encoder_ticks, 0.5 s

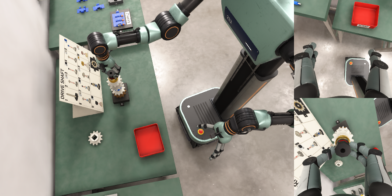R joints 47 -4 58 -3 -105 -143, 639 -196 266, 0 0 -100, -82 57 0, 33, tips 0 -27 145, 12 23 146, -12 23 146. L joints -40 24 138 9 -67 109, 331 280 203, 50 0 -87, 0 -100 0, 126, tips 0 75 145, 12 -74 147, -12 -74 147. Torso joints 858. Base. Camera 584 381 1155, -7 -39 -92, -94 34 -7
2581,1997,2708,2015,856,426,33,0,-27,145,12,23,146,-12,23,146,1598,2320,3623,2149,1281,3289,126,0,75,145,12,-74,147,-12,-74,147,858,0,0,2048

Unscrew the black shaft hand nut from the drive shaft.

2576,1997,2716,2009,854,152,18,0,-16,142,12,14,144,-12,15,143,1598,2318,3623,2148,1281,3287,126,0,75,145,12,-74,147,-12,-74,147,858,0,0,2048
